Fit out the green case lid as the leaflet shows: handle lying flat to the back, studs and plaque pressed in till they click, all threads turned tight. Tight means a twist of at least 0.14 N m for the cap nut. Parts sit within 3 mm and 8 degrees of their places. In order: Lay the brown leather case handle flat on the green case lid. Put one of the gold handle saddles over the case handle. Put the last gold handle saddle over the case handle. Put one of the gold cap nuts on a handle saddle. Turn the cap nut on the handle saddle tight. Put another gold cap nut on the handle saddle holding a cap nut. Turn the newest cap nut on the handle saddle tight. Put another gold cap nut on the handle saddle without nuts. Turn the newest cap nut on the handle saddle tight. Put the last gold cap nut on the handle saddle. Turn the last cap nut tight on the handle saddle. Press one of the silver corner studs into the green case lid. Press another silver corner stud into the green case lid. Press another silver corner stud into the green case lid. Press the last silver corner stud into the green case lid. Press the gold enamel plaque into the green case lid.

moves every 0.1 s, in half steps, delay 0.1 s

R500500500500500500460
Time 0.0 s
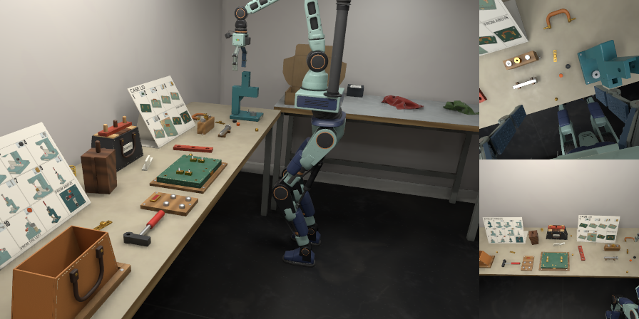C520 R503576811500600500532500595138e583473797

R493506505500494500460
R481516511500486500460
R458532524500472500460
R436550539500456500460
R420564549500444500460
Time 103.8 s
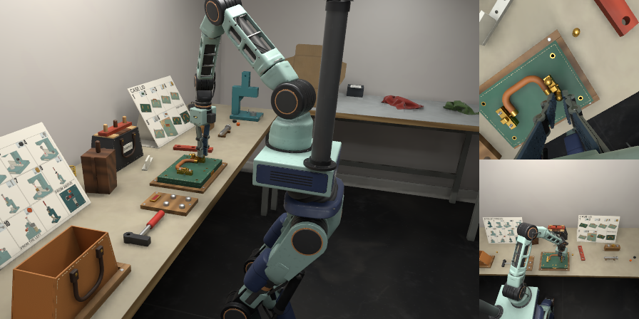C520 R468636645499600500565500576016e485500590

R501506497499618498500
R501508497499616498500
R501508497499618498500e461528470
R501508497499618498500e461532470
R499508498499618498500e463532471
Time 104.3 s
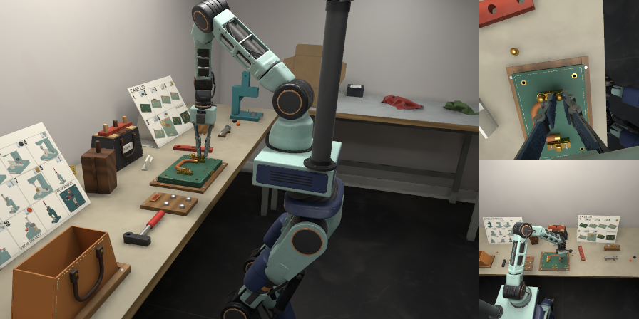C520 R468636645499600500597501475016e476505582

R499508498499618498500e464532473
R499508498499618498500e466534472
R499508498502620499500e469534473
R499508498502620499500e471534475
R499508498499620498500e473536478
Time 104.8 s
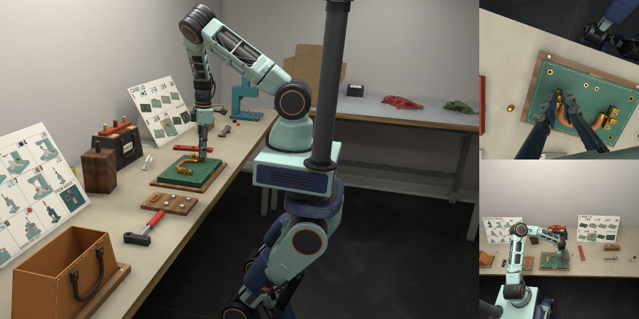C520 R468636644499600500520500402015e468513575

R499508498499618498500e473538480
R499508498499618498500e475536479
R499508498500616500500e478536482
R499508498500590500500
R499506498499544498500
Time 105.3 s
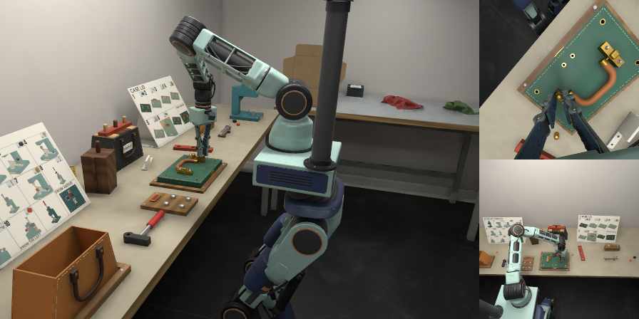C520 R467636644499600500420499440015e462521569

R500504500499510498510
R500504500500500500508
hold
hold
R499502498500474500500
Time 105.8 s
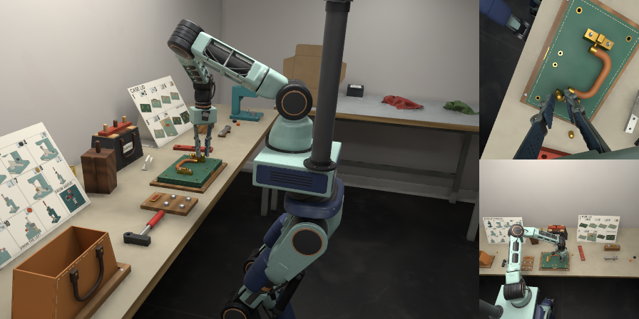C520 R467636644499600500410500456023e461523568

R499500498500426500500
R501500497499392498500
R500500500500384500500e517474517
R500500500500380500500
R501498502500382500500
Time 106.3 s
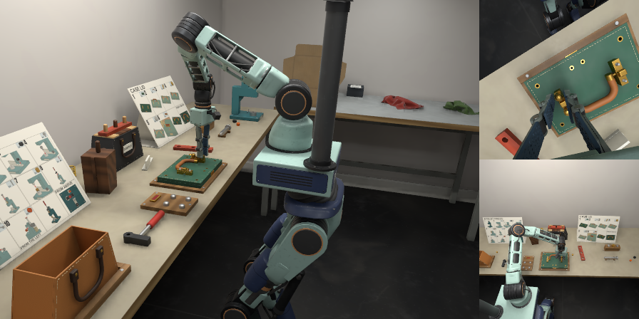C520 R467636644500600500460500408023e464517571

R501498502500382500500
R500500500500384500500
R499500498500384500500e526476522
R500500500498384501500
R500500500500382500500
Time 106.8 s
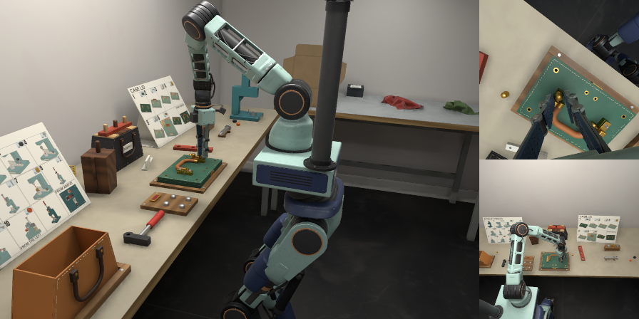C520 R467636644500600500565500424023e472509578

R500500500500384500500
R502500499498384501500e529480525
R500500500498384501500
R500500500500384500500
R500500500501382502500
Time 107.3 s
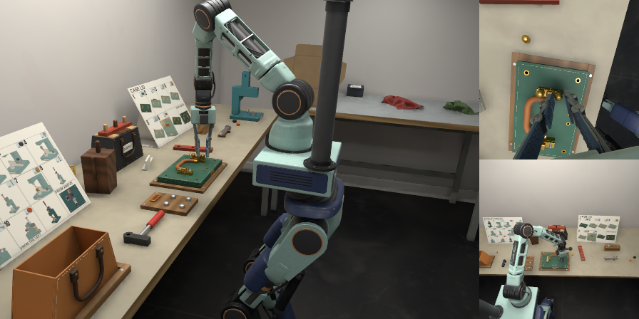C520 R468636644500600500597500525024e480503585

R500500500501382502500
R500498500500384500500
R500498500500384500500
R501500502500384500500e529492525
R500500500498382501500
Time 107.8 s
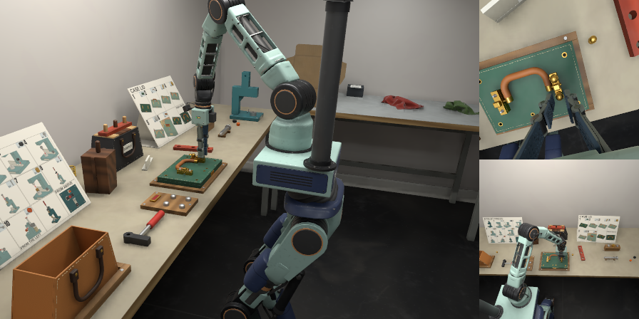C520 R468636644500600500519500598024e490498593

R499500498498386501500
R500500500501386502500
R500500500501382502500
R500500500500384500500
R500502500500384500500e528500524
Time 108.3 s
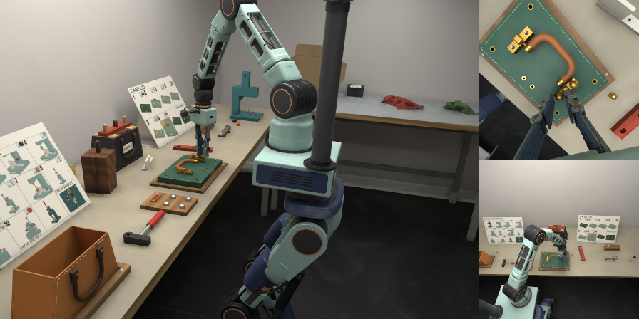C520 R468636644500600500419500559023e499497601

R500502500501382502500
R500502500501382502500
R500502500500408500500
R500502500498456501500
hold
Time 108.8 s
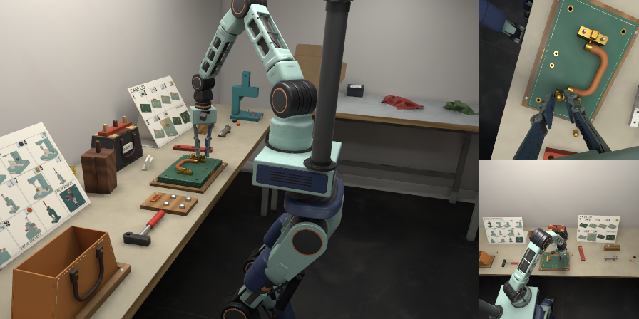C520 R468636645500600501408500460023e507497608

hold
hold
hold
R502502499500500500489
hold
hold
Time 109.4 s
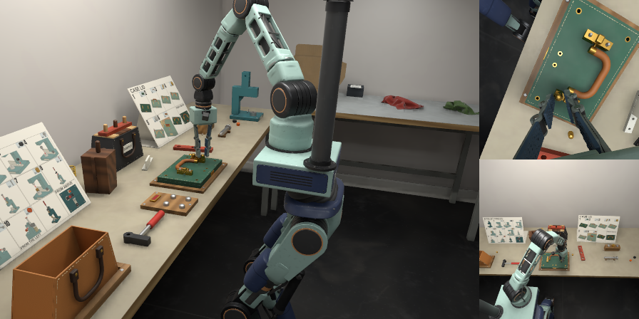C520 R468636645499600500410499456023e508497609

hold
hold
hold
R500502500499528498500
R500502500499574498500e470498477
